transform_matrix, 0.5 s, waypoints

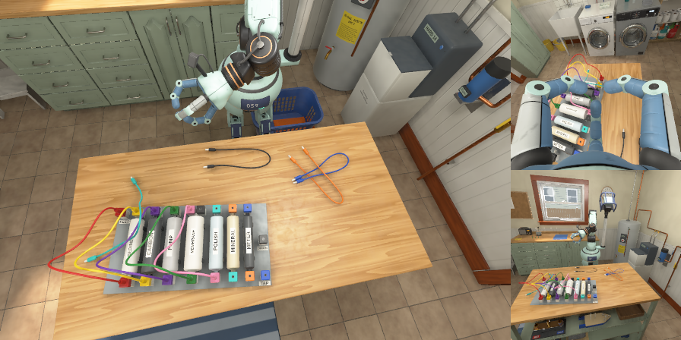R 472 -291 450, 22 -88 -41, -79 9 -61, 28, tips 0 -22 133, 20 10 133, -19 11 133. Base. Camera 884 -197 937, -42 12 -90, 19 98 4
matrix: -0.572 -0.790 0.221 0.472 -0.461 0.086 -0.883 -0.291 0.678 -0.607 -0.413 0.450; gripper: 0.028; thumb: 0.000 -0.022 0.133; index: 0.020 0.010 0.133; middle: -0.019 0.011 0.133
base: 0.000 0.000 0.000

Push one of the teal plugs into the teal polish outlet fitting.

matrix: -0.884 -0.467 0.035 0.452 -0.296 0.501 -0.813 -0.338 0.362 -0.729 -0.581 0.380; thumb: 0.000 -0.023 0.133; index: 0.019 0.011 0.133
base: 0.000 -0.001 0.000
